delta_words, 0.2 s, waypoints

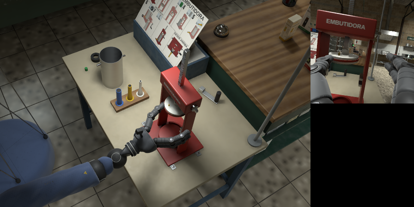R 132 1099 695, 83 -21 52, 52 -10 -85, 148, tips 0 -92 173, 15 78 179, -15 79 178. Base. Camera 1387, 4 81 58, 100 -5 0

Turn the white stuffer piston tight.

R right 7 down 1 near 14 cw 1 close 13t500519505i500499500m500500500 B500500500
